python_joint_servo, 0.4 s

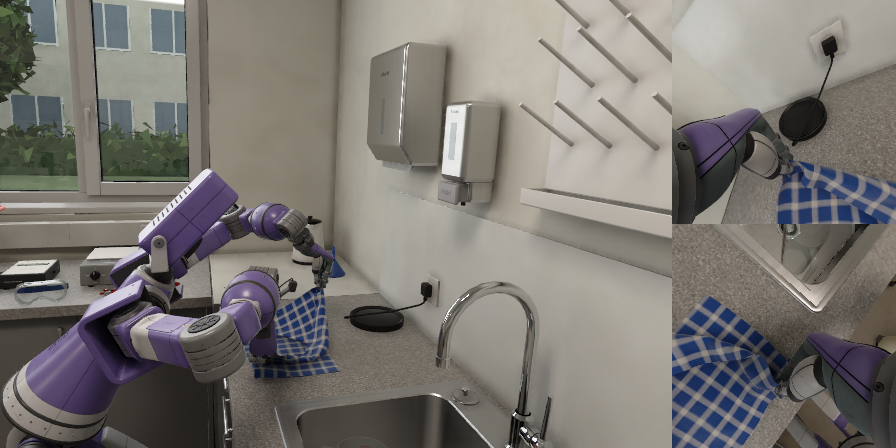R joints 148 63 -96 135 113 -85 157, 365 -125 972, -5 72 -69, 5 -69 -72, 0, tips 15 42 124, 21 50 125, 5 48 125, -12 47 122. L joints 152 29 -96 96 79 -95 88, 576 99 1068, 0 0 -100, -91 -42 0, 0, tips 14 -38 125, 20 -51 126, 4 -51 125, -12 -47 122. Torso joints 323. Camera 220 -1231 1524, 28 94 -19, 96 -28 4
right.servo_j([2.590, 1.098, -1.683, 2.349, 1.965, -1.483, 2.747])
right.gripper.move(0.000)
right.move_thumb(0.015, 0.042, 0.124)
right.move_index(0.021, 0.050, 0.125)
right.move_middle(0.005, 0.048, 0.125)
right.move_ring(-0.012, 0.047, 0.122)
left.servo_j([2.658, 0.512, -1.684, 1.674, 1.373, -1.653, 1.529])
left.gripper.move(0.000)
left.move_thumb(0.014, -0.038, 0.125)
left.move_index(0.020, -0.051, 0.126)
left.move_middle(0.004, -0.051, 0.125)
left.move_ring(-0.012, -0.047, 0.122)
torso.move(0.323)

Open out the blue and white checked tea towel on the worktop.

right.servo_j([2.672, 0.905, -1.683, 2.255, 1.996, -1.618, 2.765])
right.move_thumb(0.019, 0.073, 0.108)
right.move_index(0.019, 0.031, 0.116)
right.move_middle(0.005, 0.040, 0.120)
left.move_thumb(0.017, -0.063, 0.115)
left.move_index(0.019, -0.036, 0.120)
left.move_middle(0.005, -0.045, 0.122)
left.move_ring(-0.012, -0.048, 0.122)
